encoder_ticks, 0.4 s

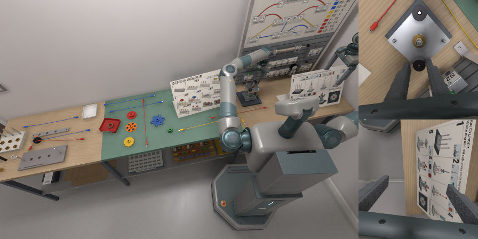R joints 141 65 -112 99 -65 111 -56, 488 -466 344, 0 0 -100, 100 1 0, 128. L joints 103 -1 -98 63 -75 89 -144, 675 -86 156, 0 1 -100, 45 89 0, 34. Torso joints 604. Base. Camera -382 449 1192, 58 6 -82, -1 -100 -8
3651,2787,774,3178,1305,3309,1416,128,3224,2038,937,2763,1197,3065,408,34,604,0,0,2048

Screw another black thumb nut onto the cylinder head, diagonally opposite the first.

3652,2787,774,3178,1305,3309,1415,128,3237,2038,912,2763,1223,3047,857,34,604,0,0,2048
